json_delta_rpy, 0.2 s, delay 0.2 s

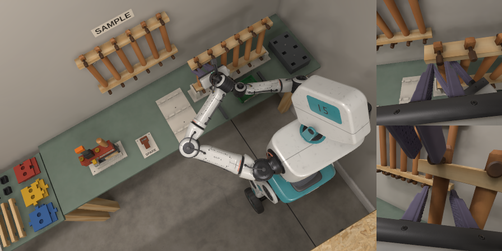R 680 205 292, 89 46 0, 46 -89 0, 48. L 609 204 377, 77 3 -64, 3 -100 0, 24. Base. Camera -54 480 1631, 33 -6 -94, -48 -87 -12

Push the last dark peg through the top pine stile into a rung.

{"right": {"position": {"x": -31.3, "y": -12.8, "z": -3.0}}, "left": {"position": {"x": -31.3, "y": 17.8, "z": 4.9}}}
